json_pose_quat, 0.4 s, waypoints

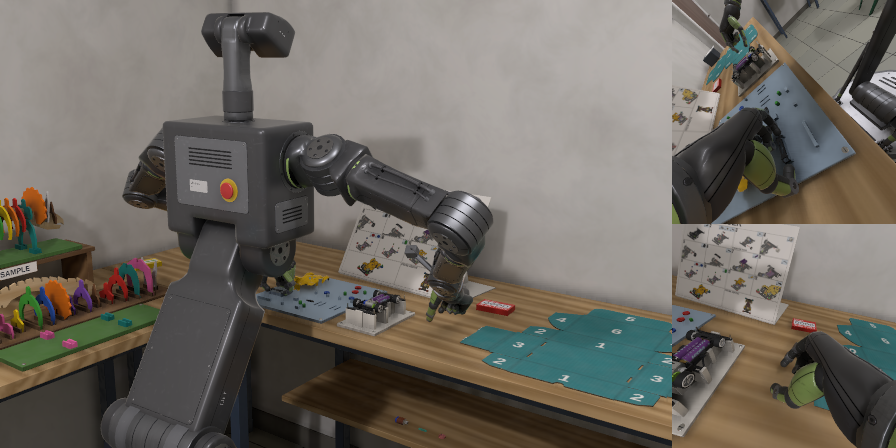R 340 -308 48, 20 48 -86, 98 -13 15, 17, tips 15 24 124, 15 70 125, 7 44 74, -10 40 66, -21 39 60. L 340 173 2, 0 0 -100, 5 100 0, 32, tips 15 -15 109, 16 -79 109, 6 -44 74, -10 -41 66, -22 -39 60. Base. Camera -1182 -1092 664, 80 56 -23, 57 -82 0
{"right": {"position": [0.340, -0.308, 0.048], "rotation": [0.113, -0.712, -0.649, -0.243], "gripper": 0.017, "thumb": [0.015, 0.024, 0.124], "index": [0.015, 0.070, 0.125], "middle": [0.007, 0.044, 0.074], "ring": [-0.010, 0.040, 0.066], "little": [-0.021, 0.039, 0.060]}, "left": {"position": [0.340, 0.173, 0.002], "rotation": [0.002, 0.024, 1.000, 0.001], "gripper": 0.032, "thumb": [0.015, -0.015, 0.109], "index": [0.016, -0.079, 0.109], "middle": [0.006, -0.044, 0.074], "ring": [-0.010, -0.041, 0.066], "little": [-0.022, -0.039, 0.060]}, "base": [0.000, 0.000, 0.000]}

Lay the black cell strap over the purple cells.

{"right": {"middle": [0.006, 0.043, 0.073], "little": [-0.021, 0.039, 0.059]}, "left": {"gripper": 0.022, "thumb": [0.017, -0.021, 0.106], "index": [0.016, -0.074, 0.107]}}
